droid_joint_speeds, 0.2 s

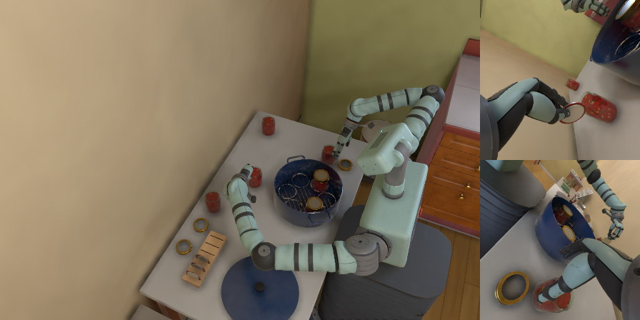R joints 103 127 -110 135 145 -60 -50, 293 -335 960, 1 0 -100, 28 96 1, 81, tips 12 -7 104, 18 86 105, 3 86 105. L joints 82 44 -64 77 137 -44 -55, 603 -12 998, 28 -43 -86, 2 90 -44, 0, tips 13 -32 104, 18 -44 105, 3 -45 106. Torso joints 218. Base. Camera 105 937 2345, 32 -57 -76, -90 -44 -4

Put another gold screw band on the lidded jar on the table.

[-0.18, 0.06, -0.64, -0.12, -0.11, 0.24, -1.06, 0.00, 0.000, 0.000, 0.000, 0.000, 0.000, 0.000, 0.000, 0.000, 0.000, -0.56, -0.82, 0.81, -0.63, 0.44, -0.19, -0.44, 1.00, 0.000, 0.000, 0.000, 0.000, 0.000, 0.000, 0.000, 0.000, 0.000, 0.000, 0.000, 0.000, 0.00]
